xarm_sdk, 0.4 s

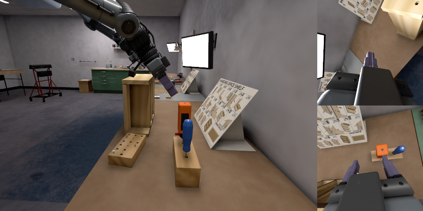R 612 -261 1124, 59 -3 -81, -7 -100 -1, 70. L 510 345 1181, 68 -22 -70, -73 -19 -66, 0. Base. Camera 519 -817 1227, 8 96 -28, 100 -8 2
right.set_servo_cartesian([612.2, -260.8, 1124.0, -179.3, -35.9, -4.5])
right.set_gripper_position(637)
left.set_servo_cartesian([510.3, 344.6, 1180.8, -136.8, -16.9, -90.7])
left.set_gripper_position(0)
base.move(0.0, 0.0, 0.0)

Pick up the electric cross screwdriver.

right.set_servo_cartesian([620.2, -304.5, 1091.2, -179.3, -34.7, -7.0])
left.set_servo_cartesian([510.2, 344.5, 1180.7, -136.7, -16.9, -90.7])
left.set_gripper_position(1)
base.move(0.2, -0.1, 0.0)
